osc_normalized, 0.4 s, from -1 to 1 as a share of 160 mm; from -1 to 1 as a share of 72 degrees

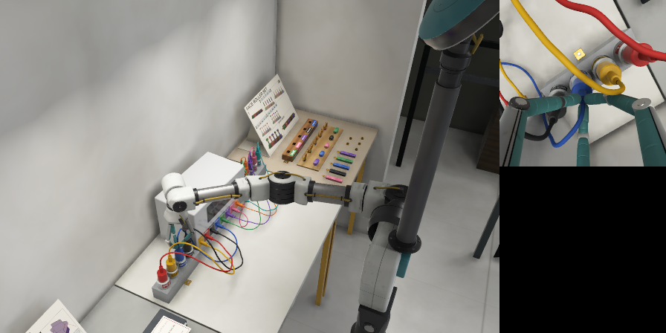R 746 34 1020, 5 1 -100, 90 44 5, 4, tips 0 -9 199, 7 4 198, -6 5 199. Base. Camera -35 992 2341, 35 -70 -62, -90 -45 0

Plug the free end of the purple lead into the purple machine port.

[0.005, -0.005, 0.005, 0.000, 0.000, 0.000, 1.00, 0.000, -0.029, 0.009, 0.028, 0.019, 0.015, -0.042, 0.024, 0.013, 0.000, 0.000, 0.000]
